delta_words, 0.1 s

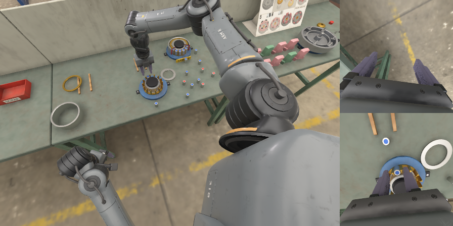R -136 653 588, 0 100 0, 94 0 35, 36. L -279 654 58, 0 100 0, -29 0 -96, 94. Base. Head -73 64. Camera 739, 0 90 44, 100 0 0

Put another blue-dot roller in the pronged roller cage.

R left 19 up 7 away 30 cw 8 L left 1
